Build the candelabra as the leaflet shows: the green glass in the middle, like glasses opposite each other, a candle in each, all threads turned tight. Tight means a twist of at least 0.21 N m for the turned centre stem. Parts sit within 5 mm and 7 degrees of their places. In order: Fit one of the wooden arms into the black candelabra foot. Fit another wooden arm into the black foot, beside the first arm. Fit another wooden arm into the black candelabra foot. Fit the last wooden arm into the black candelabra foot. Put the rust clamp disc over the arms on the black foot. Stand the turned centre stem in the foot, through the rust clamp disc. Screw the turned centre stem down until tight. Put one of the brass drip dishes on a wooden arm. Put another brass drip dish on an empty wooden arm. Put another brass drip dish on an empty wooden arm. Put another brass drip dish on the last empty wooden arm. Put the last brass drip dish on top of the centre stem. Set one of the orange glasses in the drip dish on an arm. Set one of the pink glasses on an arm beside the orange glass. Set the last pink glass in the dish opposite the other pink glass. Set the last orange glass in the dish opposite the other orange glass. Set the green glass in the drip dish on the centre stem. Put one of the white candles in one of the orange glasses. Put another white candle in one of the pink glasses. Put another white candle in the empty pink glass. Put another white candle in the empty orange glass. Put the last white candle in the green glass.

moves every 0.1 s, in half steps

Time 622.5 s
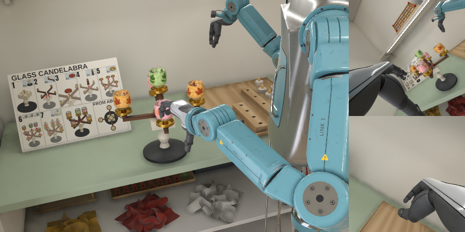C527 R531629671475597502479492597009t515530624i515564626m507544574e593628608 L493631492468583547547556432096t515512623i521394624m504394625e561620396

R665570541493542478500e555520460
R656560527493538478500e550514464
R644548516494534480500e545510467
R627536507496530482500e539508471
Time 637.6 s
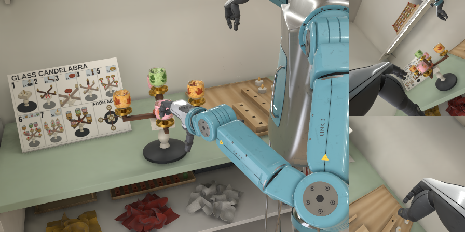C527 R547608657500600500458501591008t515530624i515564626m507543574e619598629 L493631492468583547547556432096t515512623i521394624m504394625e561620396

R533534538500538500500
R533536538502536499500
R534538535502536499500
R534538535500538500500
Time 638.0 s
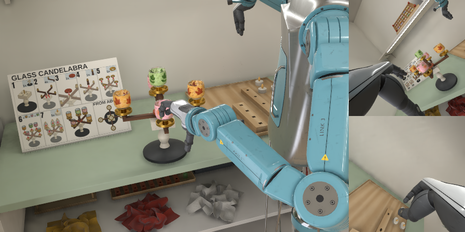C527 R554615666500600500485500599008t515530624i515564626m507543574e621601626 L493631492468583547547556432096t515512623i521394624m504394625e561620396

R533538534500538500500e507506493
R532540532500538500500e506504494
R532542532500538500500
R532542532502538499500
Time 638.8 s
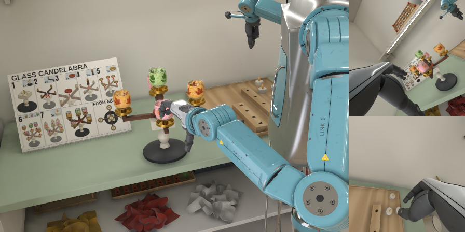C527 R568634679500600499541501591008t515530624i515564626m507543574e620605623 L493631492468583547547556432096t515512623i521394624m504394625e561620396

R529548524500538500500e488508500
R528550522502538499500
R525552522502536499500
R523554518500536500500
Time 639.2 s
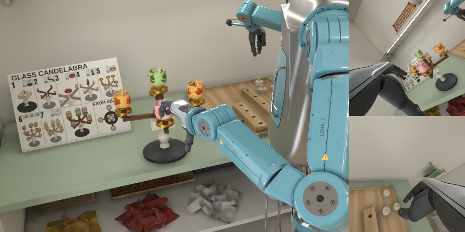C527 R574645684500600500565500576008t515530624i515564626m507543574e617608623 L493631492468583547547556432096t515512623i521394624m504394625e561620396

R520552516500536500500
R518550514500534500500
R515546512500530500500
R511540510502526499500
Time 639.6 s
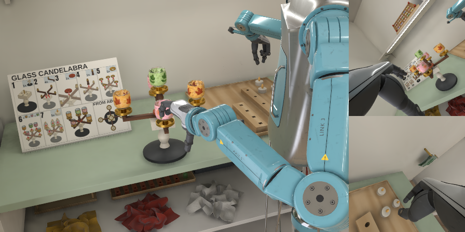C527 R578656687500600499582501557008t515530624i515564626m507543574e611611623 L493631492468583547547556432096t515512623i521394624m504394625e561620396

R510538508502524499500
R509538506500524500500
R508542505500524500500
R505544504500524500500e472504504
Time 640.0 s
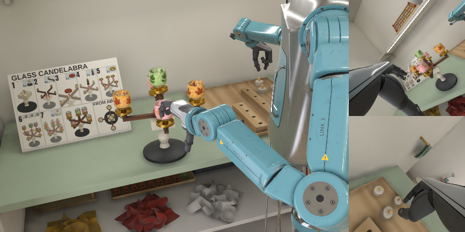C527 R580665689500600499591500540008t515530624i515564626m507543574e605613623 L493631492468583547547556432096t515512623i521394624m504394625e561620396

R504544502500520500500
R504538502502514499500
R501524502503508501500
hold
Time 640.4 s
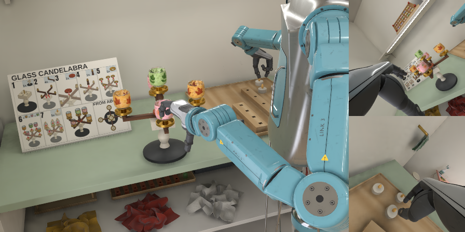C527 R581673689500600500595500530008t515530624i515564626m507543574e600614623 L493631492468583547547556432096t515512623i521394624m504394625e561620396

R500500500500500500500
hold
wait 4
R500510500
R498524501
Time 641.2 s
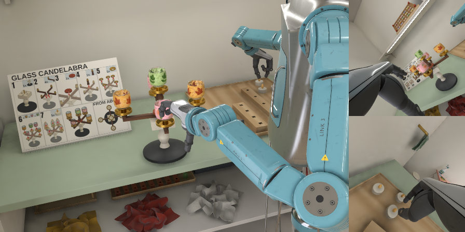C527 R581674689500600500595500530008t515530624i515564626m507543574e599614623 L493631492468583547547556432096t515512623i521394624m504394625e561620396

R498536501
R498540501
R500534500
R500524500t500503500i500496500
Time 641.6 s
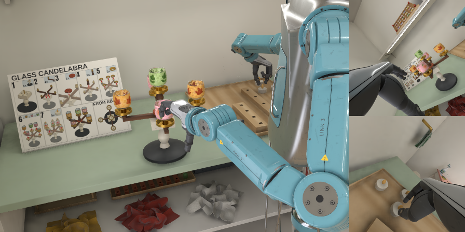C527 R581681690500600500595500530008t515530624i515564626m507543574e596615623 L493631492468583547547556432096t515512623i521394624m504394625e561620396

R500514500t500505500i500493500
R500506500t500505500i500493500
R500502500t500505500i501493500
Rt500505500i501493499
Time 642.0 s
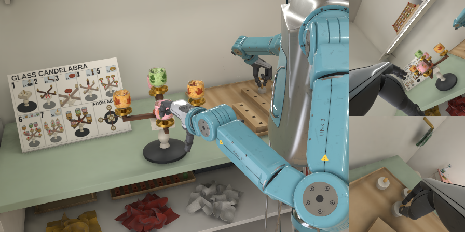C527 R581683690500600500595500530001t515535625i516557626m507544574e595616622 L493631492468583547547556432096t515512623i521394624m504394625e561620396

Rt500501500i500496499
Rt500505498i501493497m500500499
Rt501506498m500500497
Rt501508498i501492498
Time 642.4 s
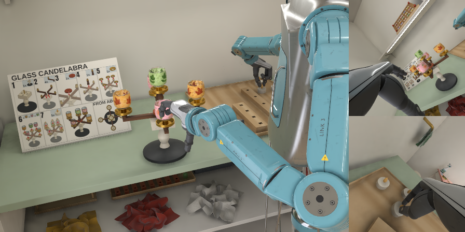C527 R581683690500600500595500530000t515535625i516555626m507544573e595616622 L493631492468583547547556432096t515512623i521394624m504394625e561620396

Rt501507498m500500497
Rm500500497
hold
Rm500500497
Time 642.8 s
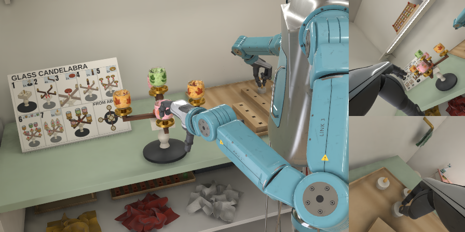C527 R581683690500600500595500530000t515535625i516554626m507544569e595616622 L493631492468583547547556432096t515512623i521394624m504394625e561620396

R500498500
R498482501500498500500
R494464501500494500500
R472442504500484500500
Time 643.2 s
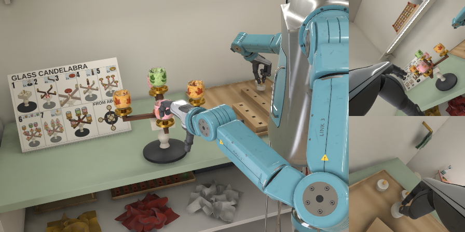C527 R580679690500600500595500532000t515536625i516554626m507544567e597615623 L493631492468583547547556432096t515512623i521394624m504394625e561620396

R446430503500474500500t501505498i501495498
R425428500500470500500m500500501
R414432498500468500500t501506499
R409436494500468500500e474478519
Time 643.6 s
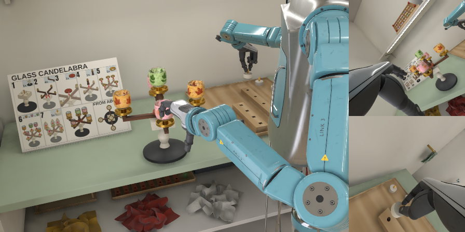C527 R563662690500600500584500554000t515535625i516554626m507544568e595612625 L493631492468583547547556432096t515512623i521394624m504394625e561620396

R408440489498468501500
R408442485498468501500
R407444480500468500500
R406446474500468500500
